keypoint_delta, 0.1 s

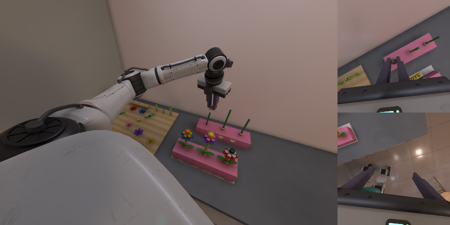R 384 212 -91, 0 100 0, 63 0 -78, 128. L 222 362 489, 25 94 24, 70 0 -72, 19. Base. Head 51 40. Camera 551, 0 64 77, 100 0 0

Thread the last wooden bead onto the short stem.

L498514500489500513515500486 B500500500
